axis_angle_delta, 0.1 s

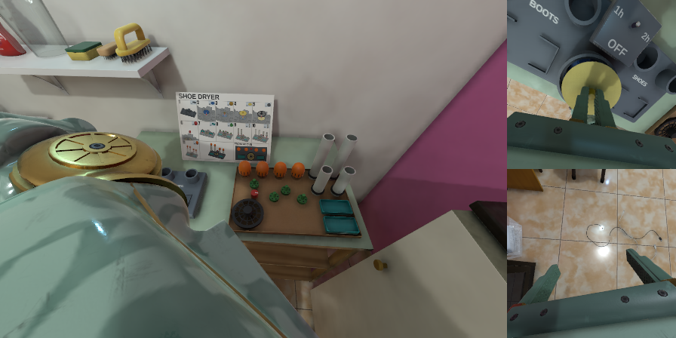R -203 -389 499, -41 -35 -84, -84 49 21, 110. L 16 607 906, 9 -4 -99, 91 -40 10, 11. Base. Head 50 49. Camera 110 60 1390, 43 50 -75, 76 -65 0

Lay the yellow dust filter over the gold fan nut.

right position: 0.0 0.0 0.0
left position: 0.1 0.0 0.0; rotation: -0.12 0.99 -0.01 0.4; gripper: 0.0
base: 0.0 0.0 0.0
